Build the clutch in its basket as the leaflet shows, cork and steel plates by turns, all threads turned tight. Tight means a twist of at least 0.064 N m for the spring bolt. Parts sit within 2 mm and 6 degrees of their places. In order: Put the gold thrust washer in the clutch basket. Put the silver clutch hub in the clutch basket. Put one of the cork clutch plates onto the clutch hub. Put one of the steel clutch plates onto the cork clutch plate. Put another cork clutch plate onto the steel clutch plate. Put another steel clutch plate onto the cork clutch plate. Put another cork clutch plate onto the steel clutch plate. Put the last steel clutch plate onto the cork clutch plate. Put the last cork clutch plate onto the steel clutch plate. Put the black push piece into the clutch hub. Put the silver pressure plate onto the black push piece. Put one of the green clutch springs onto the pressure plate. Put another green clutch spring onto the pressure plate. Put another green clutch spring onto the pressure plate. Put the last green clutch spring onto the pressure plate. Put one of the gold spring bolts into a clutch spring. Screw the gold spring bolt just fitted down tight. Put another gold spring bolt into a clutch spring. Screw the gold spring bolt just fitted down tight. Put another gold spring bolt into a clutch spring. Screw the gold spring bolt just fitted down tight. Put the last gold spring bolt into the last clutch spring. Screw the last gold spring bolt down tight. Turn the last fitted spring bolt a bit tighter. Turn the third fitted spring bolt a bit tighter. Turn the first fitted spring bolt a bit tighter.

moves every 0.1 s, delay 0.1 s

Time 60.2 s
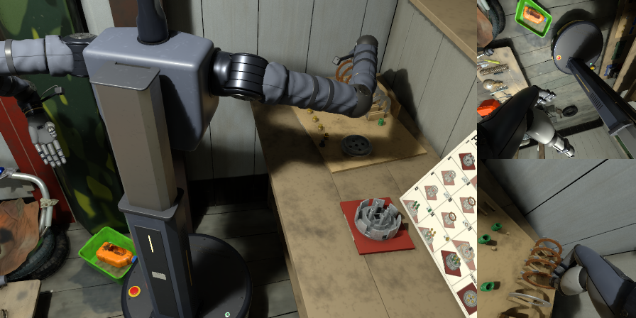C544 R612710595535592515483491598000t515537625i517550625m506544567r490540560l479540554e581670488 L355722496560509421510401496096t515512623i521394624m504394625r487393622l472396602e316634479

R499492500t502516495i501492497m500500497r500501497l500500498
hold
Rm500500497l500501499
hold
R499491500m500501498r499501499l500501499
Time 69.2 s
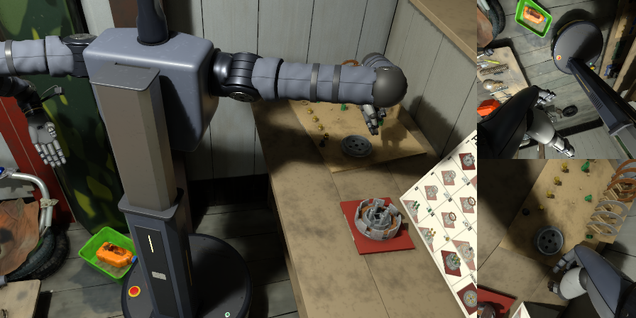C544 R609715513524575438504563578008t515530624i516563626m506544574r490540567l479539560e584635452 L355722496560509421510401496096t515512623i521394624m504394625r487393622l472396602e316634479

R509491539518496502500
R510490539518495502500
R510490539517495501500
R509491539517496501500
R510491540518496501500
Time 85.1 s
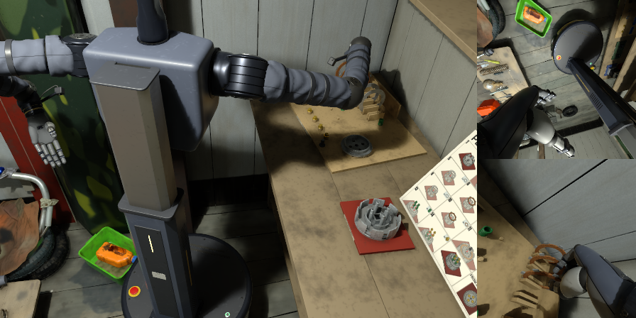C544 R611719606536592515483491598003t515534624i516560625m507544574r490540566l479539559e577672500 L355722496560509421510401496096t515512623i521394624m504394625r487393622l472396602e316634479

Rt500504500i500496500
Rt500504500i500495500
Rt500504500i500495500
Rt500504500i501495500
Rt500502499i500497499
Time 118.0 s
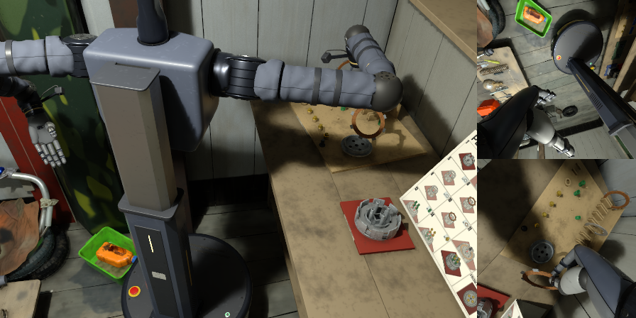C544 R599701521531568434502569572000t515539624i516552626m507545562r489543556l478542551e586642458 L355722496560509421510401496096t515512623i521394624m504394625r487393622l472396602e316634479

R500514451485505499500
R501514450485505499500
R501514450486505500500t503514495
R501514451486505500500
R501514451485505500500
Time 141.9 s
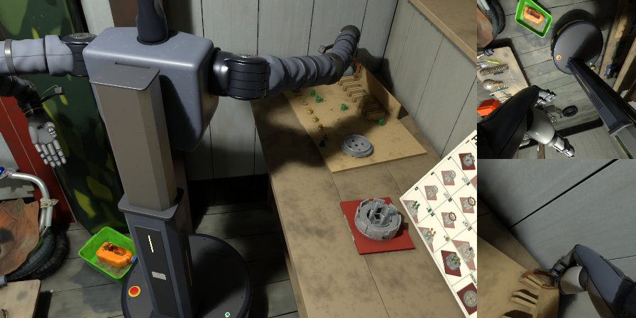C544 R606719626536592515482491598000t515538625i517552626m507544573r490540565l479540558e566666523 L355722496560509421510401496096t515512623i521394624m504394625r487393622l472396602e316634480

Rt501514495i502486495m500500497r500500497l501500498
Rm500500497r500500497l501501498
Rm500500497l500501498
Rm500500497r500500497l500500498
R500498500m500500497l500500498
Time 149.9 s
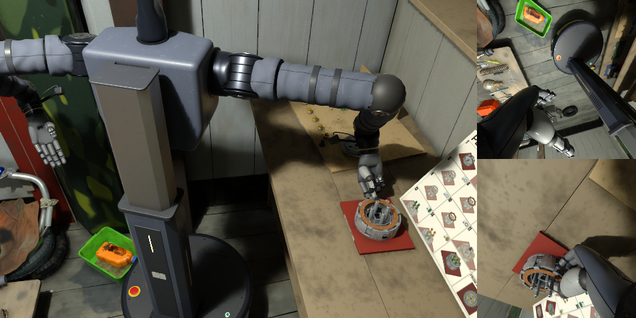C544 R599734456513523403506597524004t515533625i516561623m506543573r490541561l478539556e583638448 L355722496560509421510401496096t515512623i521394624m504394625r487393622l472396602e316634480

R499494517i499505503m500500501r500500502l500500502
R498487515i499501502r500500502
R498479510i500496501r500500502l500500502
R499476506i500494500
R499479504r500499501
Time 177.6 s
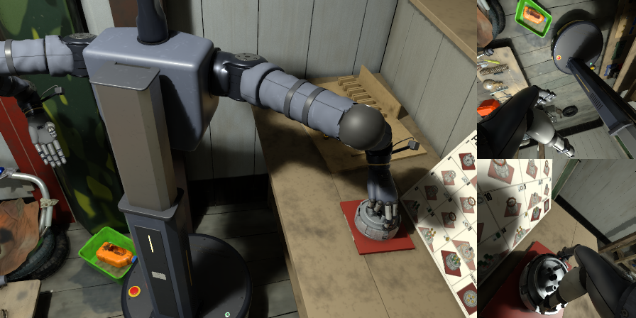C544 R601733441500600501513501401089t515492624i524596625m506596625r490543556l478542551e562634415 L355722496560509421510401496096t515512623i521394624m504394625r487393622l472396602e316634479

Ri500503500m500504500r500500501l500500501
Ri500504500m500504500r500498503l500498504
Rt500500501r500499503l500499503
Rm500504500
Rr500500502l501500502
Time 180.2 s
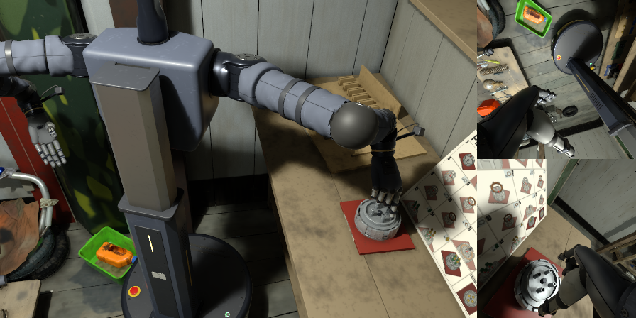C544 R601720441500600501513501401069t515488623i515601625m506544575r490540566l478539559e557630411 L355722496560509421510401496096t515512623i521394624m504394625r487393622l472396602e316634479

R505500517500494500500t500518501i500489500
R508501530500489500500t500516501i500489500e516506514
R510502540500486500500t500514500i500489499e520508518
R512502546500484499500t500514500i500488500e523508523
R513502549500483499500t500512500i500488500e524509527
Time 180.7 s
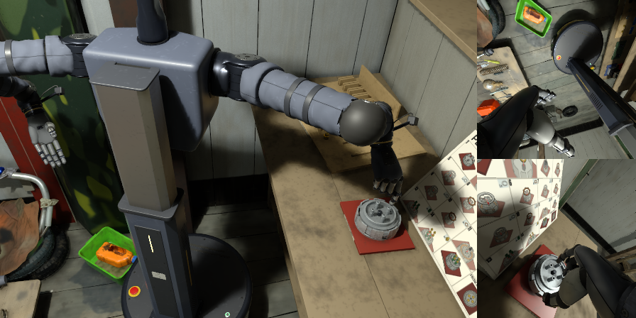C544 R605721456500600501531501405039t515511624i515585625m506544574r490540566l478539559e567633420 L355722496560509421510401496096t515512623i521394624m504394625r487393622l472396602e316634479

R513502549500482500500t500510500i500487500e523510529
R512502549500482500500t500499500i500497500e521510529
R513502549501483500500t501511498i501487498m500500498r500500498l500500499
R513502549501483500500t500502500i500496500m500499500r500500501l501500500
R513502549500482499500t499502500m500500501r500500501
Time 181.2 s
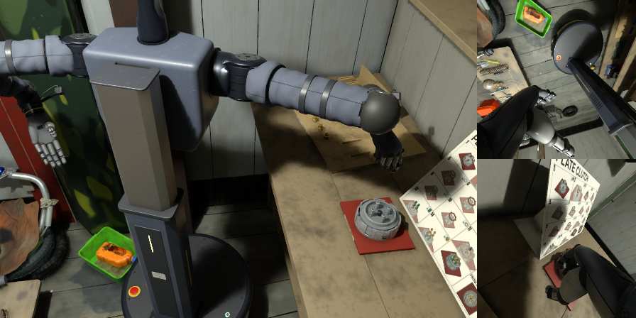C544 R612722484499600501561501420017t516524624i516568625m506544573r490540565l478539559e578638436 L355722496560509421510401496096t515512623i521394624m504394625r487393622l472396602e316634479

R512502549500482499500t500505499i500495499m500500501r500500501
R512503549500482500500t501518496i502482495m500500497r500500497l500500498
R513502549500483500500t500501500i500498500m501500500r501500500l499500500
R513502549500483500500t499493502i498508502m500500501r500500501l500500501
R512502549501482499500
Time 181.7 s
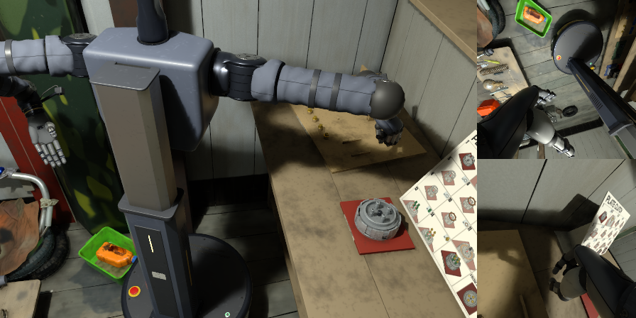C544 R619723511499600500584501445005t516532623i516561624m507543573r490540565l478539559e585643454 L355722496560509421510401496096t515512623i521394624m504394625r487393622l472396602e316634479

R512502549501482499500i499505501
R513502548500482499500
R513502548500482500500e504505532
R513502549501483500500
R513501548501483499500
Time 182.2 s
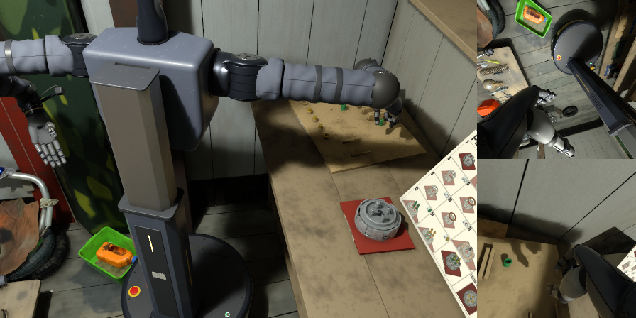C544 R625725536499600500597501474017t515524624i515569626m506543574r490540566l479539560e587646468 L355722496560509421510401496096t515512623i521394624m504394625r487393622l472396602e316634479

R511502545500483499500
R509505537500487499500
R506511523501492499500
R504512510501496500500
R502506502
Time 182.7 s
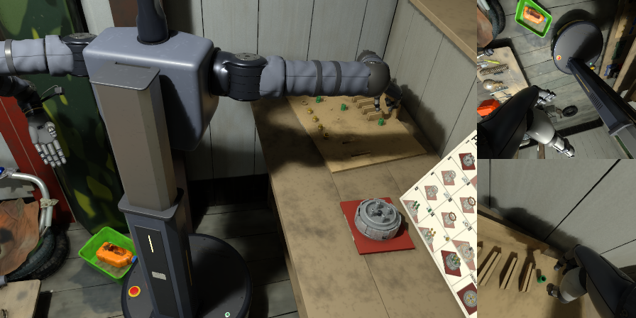C544 R631728558499600500600501500017t515524624i515569626m506543574r490540566l479539560e586650484 L355722496560509421510401497096t515512623i521394624m504394625r487393622l472396602e316634479

hold
hold
hold
R499508499500500499500
R499516498
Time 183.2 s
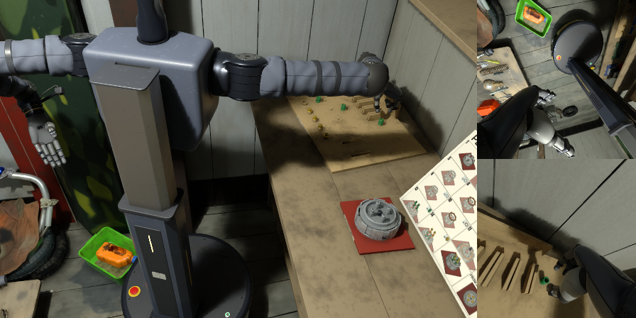C544 R631729558500600500600500501017t515524624i515569626m506543574r490540566l479539560e586651485 L355722496560509421510401496096t515512623i521394624m504394625r487393622l472396602e316634479

R500519498
R500519499
R500516499
R500512499
R500506500
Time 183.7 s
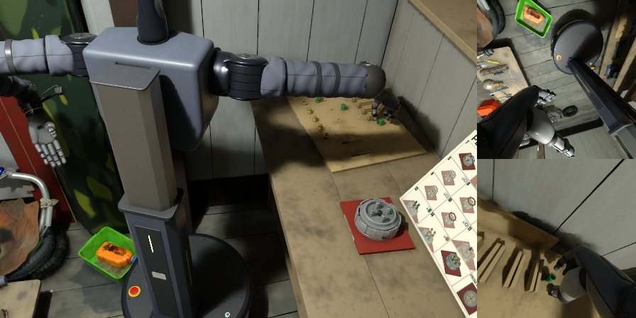C544 R631739558500600500600500502017t515524624i515569626m506543574r490540566l479539560e585654488 L355722496560509421510401496096t515512623i521394624m504394625r487393622l472396602e316634479

R500502500
hold
hold
Rt500506500i500495500
hold
Rt500506500i500494500
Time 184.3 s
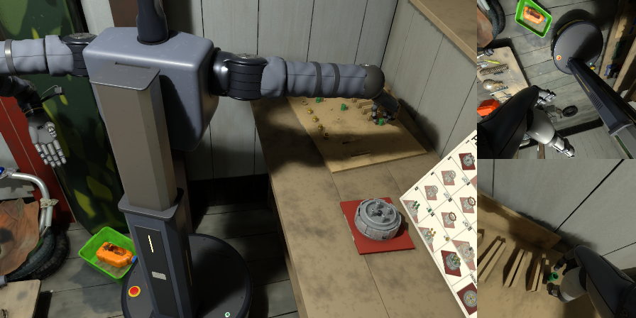C544 R631740558500600500600500502011t515528625i515565626m506543574r490540566l479539560e585655488 L355722496560509421510401496096t515512623i521394624m504394625r487393622l472396602e316634479

Rt500505500i500494500
Rt500504500i500494500
Rt500505500
Rt501504498i501495498r500500499
Rt501508497i502491497m500500497r500500497l500500498
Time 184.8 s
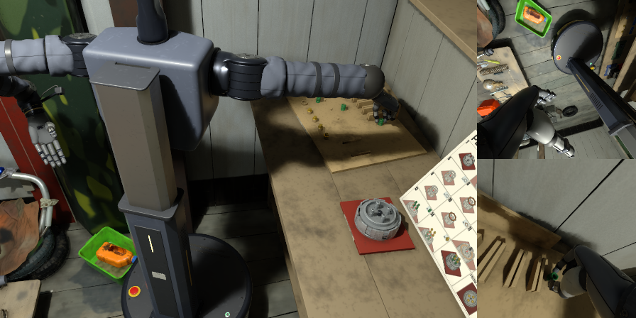C544 R631740558500600500600500501005t515532625i515561626m506543574r490540566l479539560e585655488 L355722496560509421510401496096t515512623i521394624m504394625r487393622l472396602e316634479

Rt501512496i502488496
Rm500500497r500500497l501500497
R500496500m500500497r500500497
R500487500m500500497r500500497l501501498
R500481500m500500497r500500497l500500498
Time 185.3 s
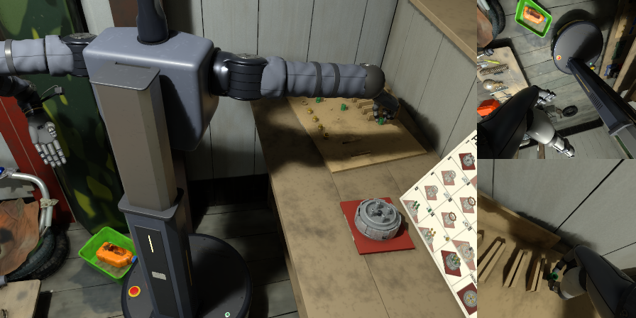C544 R631738558500600500600500501004t515532624i516560626m506544569r490540561l479540556e585654487 L355722496560509421510401496096t515512623i521394624m504394625r487393622l472396602e316634479

R500480500
R500485500m500500497r500501497l500500498
R500493500t501508498i501492498m500500497l500501498
Rt501505499i501495499m500500497
Rm500500499r500501500l500501499
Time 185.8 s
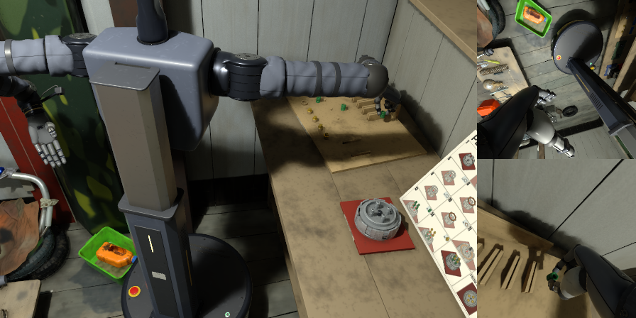C544 R631732558500600500600500501005t515532624i516560626m506544566r490541558l478540553e586651485 L355722496560509421510401496096t515512623i521394624m504394625r487393622l472396602e316634479

Rm500500501
R498499494500502500500r500501501l500500501
R494497483500506500500
R491496469500511500500
R488495459500514500500
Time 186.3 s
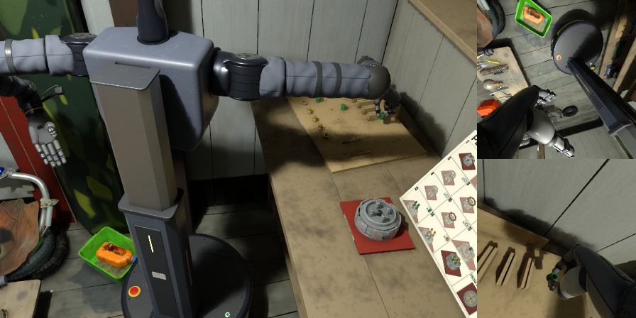C544 R629731553500600500600500495005t515532624i516560626m506544566r490542559l478541553e586651482 L355722496560509421510401497096t515512623i521394624m504394625r487393622l472396602e316634479

R486493453500516500500t501507498i501493497
R485493451499518500500t501508498i501492497m500500499r500500499l501500499
R484493451499518501500t501509497i501491497m500501498r500500498
R484493451500518501500t501511497i501490497r499501498l500501498
R485493450500518501500t501512497i501489497m500501498
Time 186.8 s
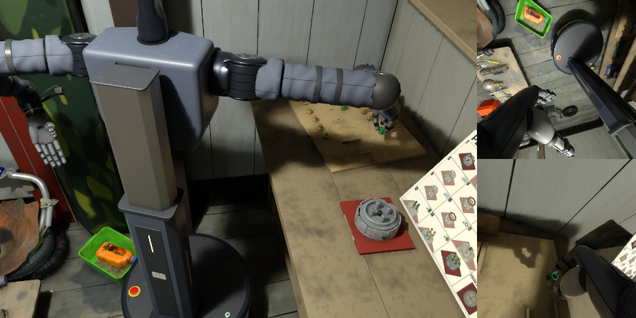C544 R621727526500600500593500464005t515532624i516560625m506545565r490542558l479541553e587646464 L355722496560509421510401496096t515512623i521394624m504394625r487393622l472396602e316634479

R485494450499518501500r500501499
R485494450499518500500t501511497i502488496e493491468
R484493450499518500500r500500499e490492466
R484493450500518501500e488492466
R484493450500518501500e486491467
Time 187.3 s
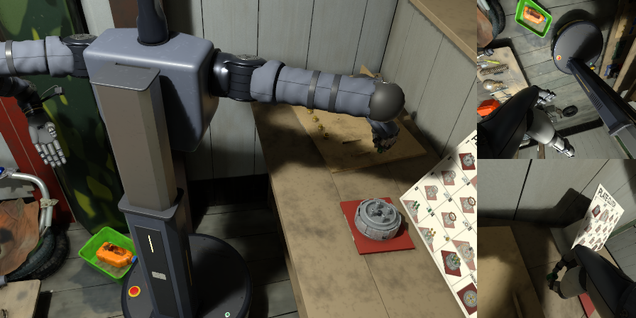C544 R612723496501600500573500432005t516533624i516560626m506545563r490543556l478542551e581639442 L355722496560509421510401497096t515512623i521394624m504394625r487393622l472396602e316634479

R485494450499518501500e484490467
R485494450499518501500e482490468
R485493450500518500500e479491468
R485493450500518500500e477489468
R485493451500517501500e475490470
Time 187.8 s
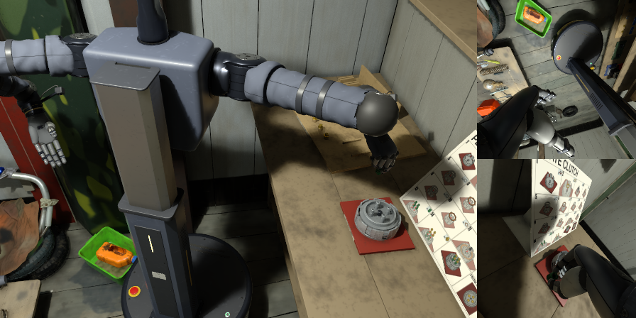C544 R603719468500600500545500411005t516533624i516560625m506545563r490543556l478542551e570634423 L355722496560509421510401496096t515512623i521394624m504394625r487393622l472396602e316634479

R484493451499517501500e474490472
R485494452499517501500e473491474
R486495454500517500500e472491476
R488501463500513500500e479494484
R493510479500508500500e492500494
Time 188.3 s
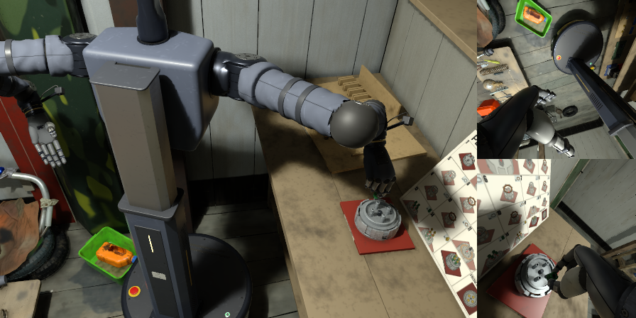C544 R595717443500600500517500401005t516533624i516560625m506545563r490543556l478542551e555629409 L355722496560509421510401496096t515512623i521394624m504394625r487393622l472396602e316634479

R498513491e501504501
hold
hold
Rt499511496
hold
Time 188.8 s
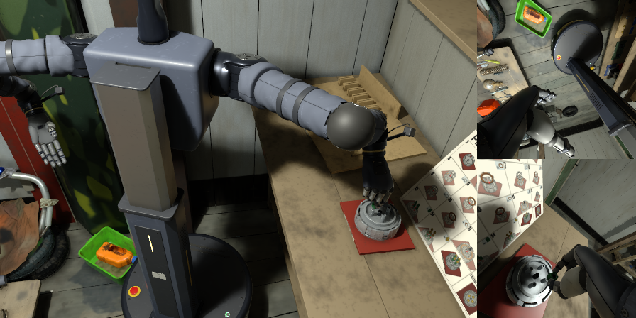C544 R595720441500600500514500401005t516533624i516560625m506545563r490543556l478542551e555629409 L355722496560509421510401496096t515512623i521394624m504394625r487393622l472396602e316634479

R500500500
R500501500
R500505500
R499509499
R499509500
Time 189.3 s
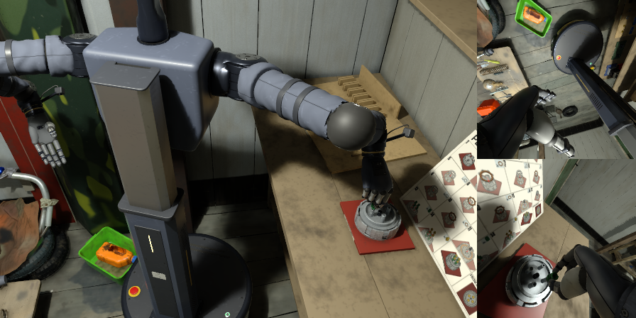C544 R595722440500600500514500401005t515532624i516560625m506545563r490543556l478542551e556630410 L355722496560509421510401496096t515512623i521394624m504394625r487393622l472396602e316634479

R500508501
R500510500
R500511500
R500512500e504507502
R500511500
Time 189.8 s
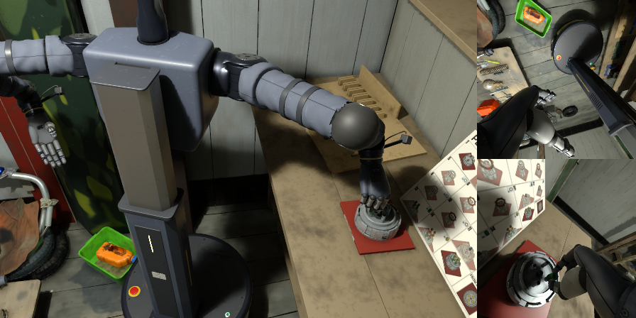C544 R595728441500600500514500401005t515532624i516560625m506545563r490543556l478542551e558632411 L355722496560509421510401496096t515512623i521394624m504394625r487393622l472396602e316634479

R500507500
Rt502511497
hold
hold
Rt500506499i501495499
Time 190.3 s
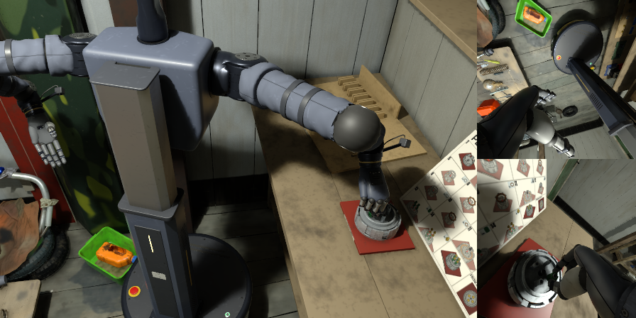C544 R595730440500600500514500401005t516532624i516559625m506545563r490543556l478542551e559633412 L355722496560509421510401496096t515512623i521394624m504394625r487393622l472396602e316634479

R500500500t499500500i500500501
Rt499499500i500501500
Rt499497499i499502499
Rt500496500i500503499
Ri500504500
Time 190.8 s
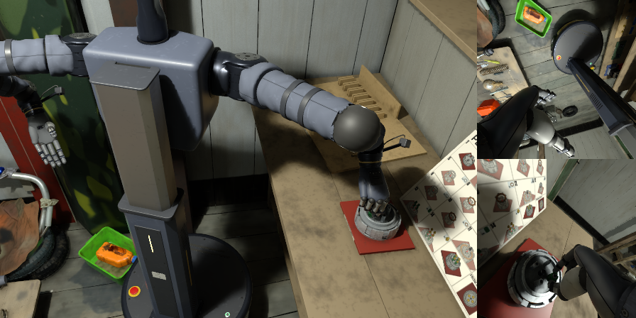C544 R595730440500600500514500401009t515529624i515562625m506545563r490543556l478542551e559633412 L355722496560509421510401496096t515512623i521394624m504394625r487393622l472396602e316634479

Rt500499500i500504500m500499503r500499502l500499502
Rt500499500r500497504l501498503
R500495500m500499507r500498506l501497504
R500486500m500500505r500499503l501499505
R499480500m500500504r500500502
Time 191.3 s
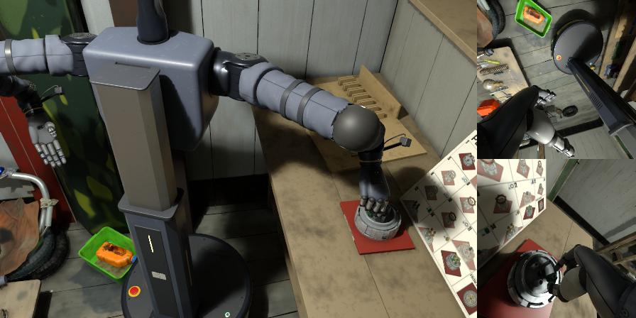C544 R595728441500600500514500401013t515527624i515566625m507544569r490540561l479539555e559632412 L355722496560509421510401496096t515512623i521394624m504394625r487393622l472396602e316634479

R499477499m500500502r500500502l500501503e489494492
R500482500m500500502l500500502
Rm500500502r500500502
R501499500m500500502r500500502
Rm500500502r500500502
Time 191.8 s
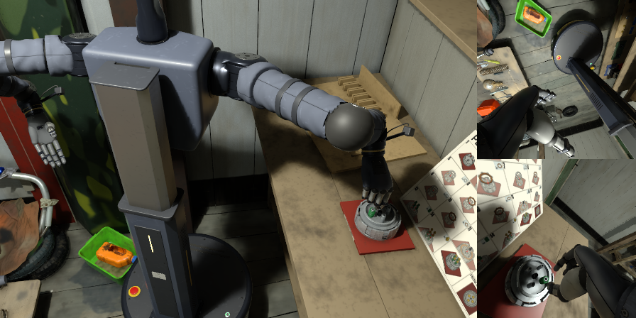C544 R594720440500600500514500401013t515527624i515566625m507544572r490540564l478539559e555629409 L355722496560509421510401496096t515512623i521394624m504394625r487393622l472396602e316634479

R500500500
R501499507499499500500t500497500i499503500
R504499519499495500500
R507498533500491500500t500498500i500502500e519505516
R510497544500488500500e523509520
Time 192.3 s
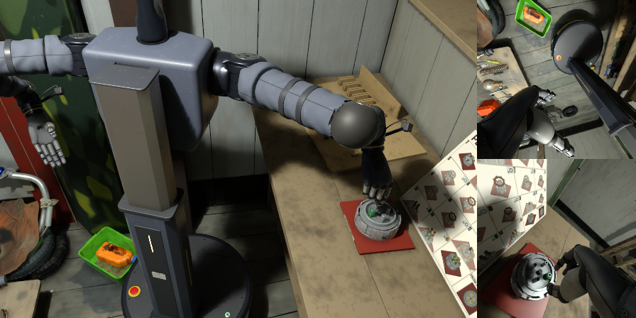C544 R596720446500600499519499402017t515524624i515569625m507544574r490540566l478539559e558630411 L355722496560509421510401496096t515512623i521394624m504394625r487393622l472396602e316634479

R511497551499486500500e528511527
R510496553499485500500e528511530
R509496554500485500500e526510532
R508497554500485501500e524511533
R507498553499484501500
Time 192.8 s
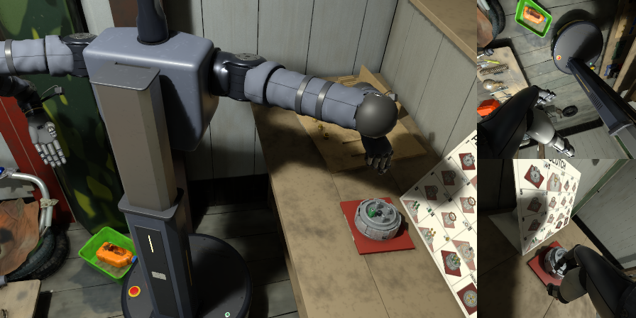C544 R602718478499600498547499412017t515524624i515569625m507544574r490540566l478539559e575637430 L355722496560509421510401496096t515512623i521394624m504394625r487393622l472396602e316634479

R506498554500484500500
R505498554500484500500
R503498554500484500500
R502499554500484500500
R501501554501484500500
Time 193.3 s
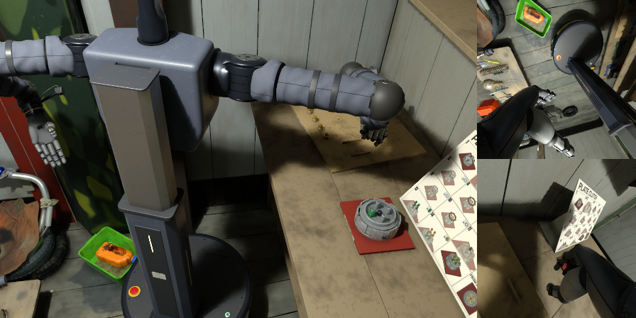C544 R604717508499600497572498431017t515524624i515569625m507544574r490540566l478539559e584642452 L355722496560509421510401496096t515512623i521394624m504394625r487393622l472396602e316634479

R499502554501484500500
R498502553501483500500
R498503553501483500500e504506539
R497505553501484500500e502503539
R497505554501484500500
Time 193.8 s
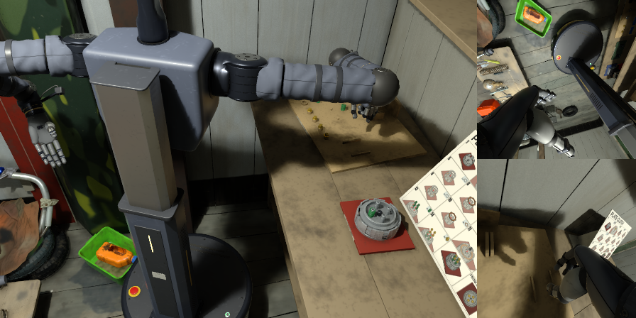C544 R603718538499600498590500457017t515524624i515569625m507544574r490540566l478539559e587646474 L355722496560509421510401496096t515512623i521394624m504394625r487393622l472396602e316634479

R496507554501483499500
R496508553501483500500
R496509552501484500500
R496509552502484500500
R497510551502484500500
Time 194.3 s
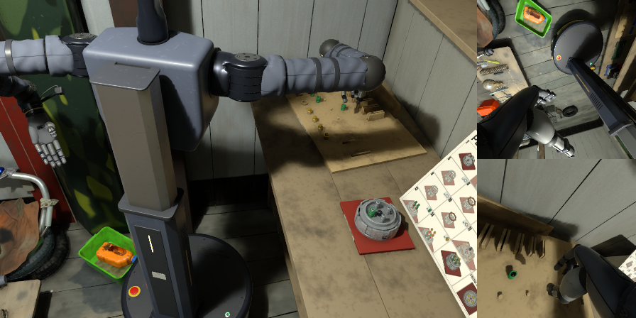C544 R601722565500600498599500484017t515524624i515569625m507544574r490540566l478539559e585650491 L355722496560509421510401496096t515512623i521394624m504394625r487393622l472396602e316634479

R498512540501487499500
R498516524501492499500
R499514511
R500507503501499500500
R501501500
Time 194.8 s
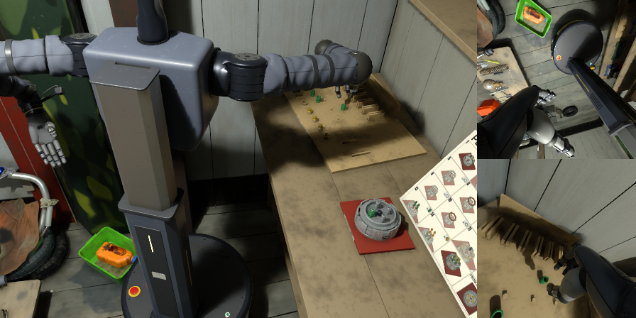C544 R600729581501600499600499501017t515524624i515569625m507544574r490540566l478539559e580654504 L355722496560509421510401496096t515512623i521394624m504394625r487393622l472396602e316634479

hold
hold
R501508499
R501516498501500501500
R500520499
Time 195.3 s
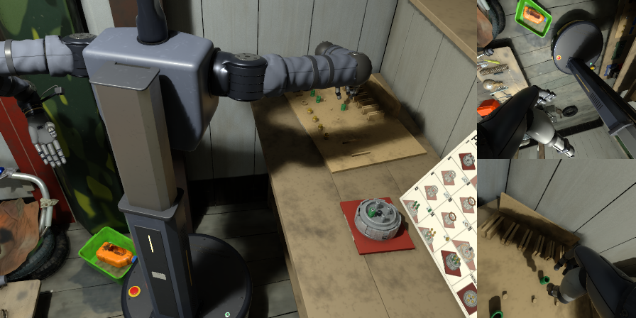C544 R600733580500600500600500501017t515524624i515569625m507544574r490540566l478539559e580655504 L355722496560509421510401496096t515512623i521394624m504394625r487393622l472396602e316634479

R500519500
R500516500
R500511500
R500506499
hold
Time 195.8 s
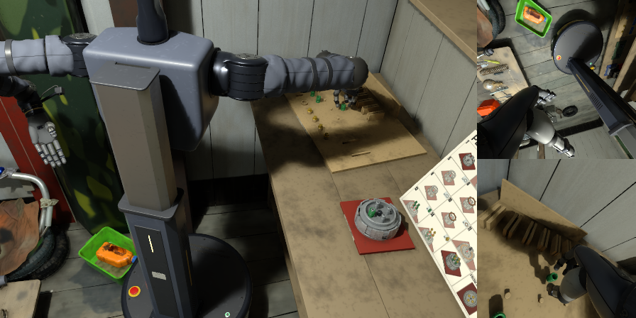C544 R600740580500600500600500501017t515524624i515569625m507544574r490540566l478539559e579659506 L355722496560509421510401496096t515512623i521394624m504394625r487393622l472396602e316634479

R500500500
hold
Rt501504500i500496500
Rt501505500
Rt500505500i500495500
Rt500504500i500495500
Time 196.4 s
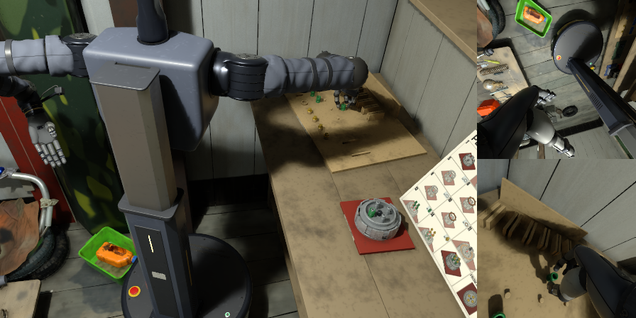C544 R600740580500600501600500501011t515529624i515565625m507544574r490540566l478539559e579659506 L355722496560509421510401496096t515512623i521394624m504394625r487393622l472396602e316634479

Rt500503500i500495500
Rt500503500i501495500
Rt500504500i501495500
Rt500502499i500497499
Rt500506498i500494497m500500499r500500499l501500499
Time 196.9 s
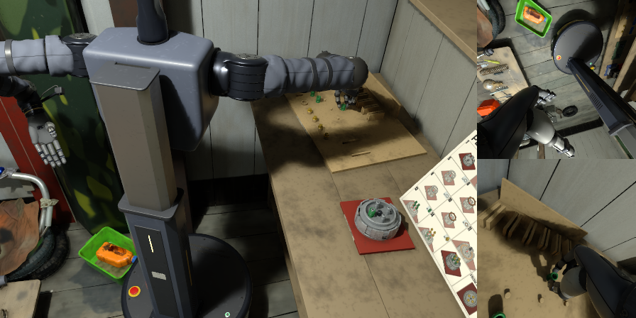C544 R600740580500600501600500501006t515531625i516560626m507544574r490540566l478539559e579659506 L355722496560509421510401496096t515512623i521394624m504394625r487393622l472396602e316634479

Rt501510497i502490496m500500497r500500497l501500497
R500499500t501511497i502490497
R500492500m500500497r500500497l501500497
R500484500m500500497r500500497
R500480499m500500497l500500498
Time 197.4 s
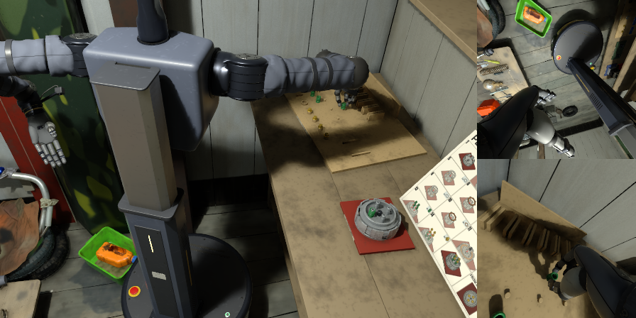C544 R600737581500600501600500501005t515532624i516559625m507544570r490540561l479539556e579657505 L355722496560509421510401496096t515512623i521394624m504394625r487393622l472396602e316634479

R500481499m500500497r500500497l500500498
R500489500
Rm500500497r500501497l500501498
R501499501
Rm500500497l500501498
